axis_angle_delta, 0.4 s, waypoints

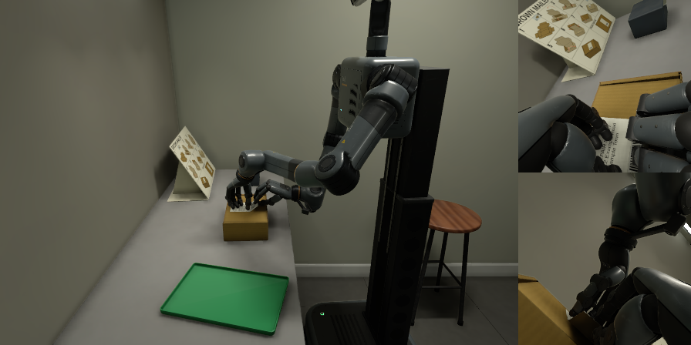R 453 -20 923, 81 -18 -56, 57 3 82, 0, tips 17 36 123, 24 49 124, 6 48 125, -13 48 120. L 506 -11 913, -10 6 -99, -63 77 11, 31, tips 17 -23 124, 26 -71 124, 6 -69 124, -15 -71 121. Base. Camera 490 1115 1462, -4 -94 -35, -100 5 -2

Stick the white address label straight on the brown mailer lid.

right position: 0.0 0.0 0.1; thumb: 0.1 1.0 -0.3; index: 0.0 -0.5 -0.2; middle: 0.0 -0.4 -0.2; ring: 0.0 -0.1 0.0
left position: -0.3 0.1 -1.3; rotation: 0.49 0.85 0.22 0.3; gripper: 3.2; thumb: 0.0 0.0 0.0; index: 0.0 0.0 0.0; middle: 0.0 -0.2 0.1; ring: 0.0 0.0 0.0
base: 0.0 0.0 0.0
